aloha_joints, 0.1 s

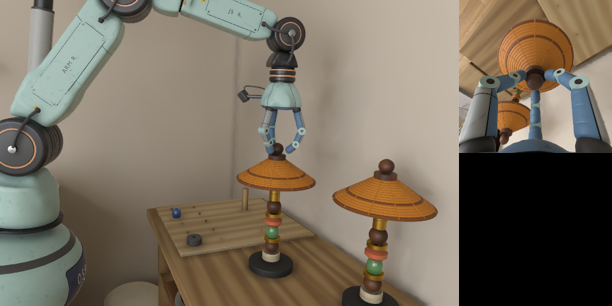R joints 2 21 79 0 73 -35, 528 -14 1129, -1 0 -100, 84 54 0, 36, tips 0 -26 147, 23 13 147, -23 13 146. Torso joints 286. Base. Camera 256 -797 1265, 19 96 -19, 98 -19 3
[0.029, 0.368, 1.372, 0.007, 1.282, -0.606, 0.26, 0.000, -0.026, 0.147, 0.023, 0.013, 0.147, -0.023, 0.013, 0.146, 0.286, 0.000, 0.000, 0.000]

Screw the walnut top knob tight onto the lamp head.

[0.029, 0.368, 1.371, 0.005, 1.284, -1.056, 0.26, 0.000, -0.027, 0.147, 0.023, 0.013, 0.147, -0.023, 0.013, 0.146, 0.286, 0.000, 0.000, 0.000]
